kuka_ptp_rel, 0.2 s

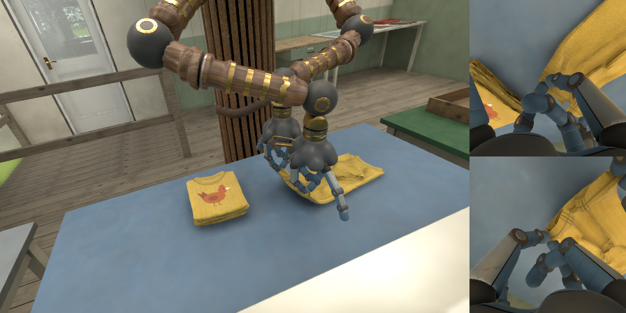R joints 79 66 -119 107 59 -74 -32, 500 -419 96, -6 0 -100, 34 94 -2, 0, tips 0 -8 177, -26 0 113, 0 12 179, -139 0 161. L joints -22 52 -87 76 49 -78 -9, 367 -369 95, 3 -10 -99, 32 94 -8, 0, tips 0 8 177, 141 0 160, 0 -12 179, 26 0 113. Torso joints 550. Base. Camera 774 -931 586, -63 56 -54, 71 70 -11

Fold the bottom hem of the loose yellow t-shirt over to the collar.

R: PTP_REL {A1 -1.22, A2 0.43, A3 0.79, A4 1.20, A5 0.16, A6 -1.82, A7 1.92}
R: GRIP(0.0)
L: PTP_REL {A1 2.07, A2 0.51, A3 -0.93, A4 2.76, A5 0.41, A6 -0.63, A7 0.62}
